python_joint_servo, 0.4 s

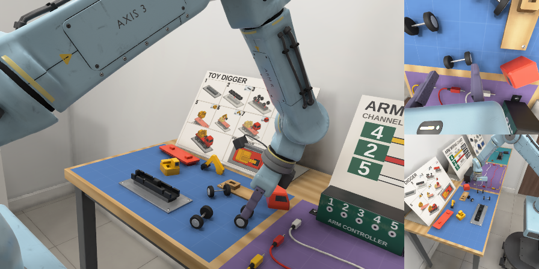R joints 14 49 -4 96 11 57 23, 567 -98 52, -9 32 -94, 97 26 0, 66. Torso joints 505. Camera 27 -361 372, 75 59 -30, 64 -77 7
arm.servo_j([0.250, 0.850, -0.072, 1.679, 0.192, 1.001, 0.398])
arm.gripper.move(0.066)
torso.move(0.505)

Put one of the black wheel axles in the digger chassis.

arm.servo_j([0.244, 0.896, -0.053, 1.709, 0.249, 0.903, 0.397])
